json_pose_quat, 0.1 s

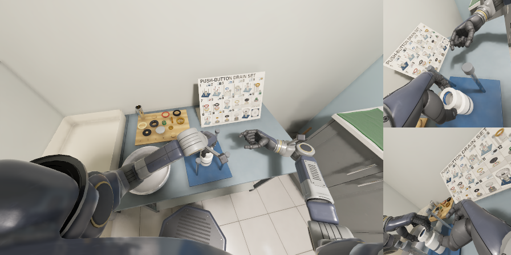R 477 -150 150, -42 90 -14, 90 43 0, 28, tips 15 17 124, 15 76 125, 7 44 74, -10 40 66, -22 39 59. L 401 9 132, 0 0 -100, -93 38 0, 48, tips 15 -14 124, 24 -77 125, 6 -78 125, -11 -42 56, -22 -42 51. Base. Head 13 52. Camera 107 16 664, 60 14 -79, 23 -97 0
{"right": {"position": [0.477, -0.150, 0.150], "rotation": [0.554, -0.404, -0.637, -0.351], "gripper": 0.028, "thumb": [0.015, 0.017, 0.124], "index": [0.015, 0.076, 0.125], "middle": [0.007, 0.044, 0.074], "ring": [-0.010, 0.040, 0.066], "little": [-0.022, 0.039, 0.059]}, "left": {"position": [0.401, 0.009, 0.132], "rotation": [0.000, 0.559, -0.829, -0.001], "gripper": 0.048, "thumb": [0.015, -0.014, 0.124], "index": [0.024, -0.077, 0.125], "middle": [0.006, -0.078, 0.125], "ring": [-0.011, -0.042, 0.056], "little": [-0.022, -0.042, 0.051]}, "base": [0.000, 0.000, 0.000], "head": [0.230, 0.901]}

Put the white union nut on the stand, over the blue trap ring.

{"right": {"gripper": 0.027, "thumb": [0.015, 0.017, 0.125]}, "left": {"position": [0.401, 0.009, 0.131], "gripper": 0.033, "thumb": [0.016, -0.029, 0.122], "index": [0.023, -0.070, 0.125], "middle": [0.006, -0.069, 0.123], "ring": [-0.011, -0.043, 0.056], "little": [-0.021, -0.041, 0.051]}}
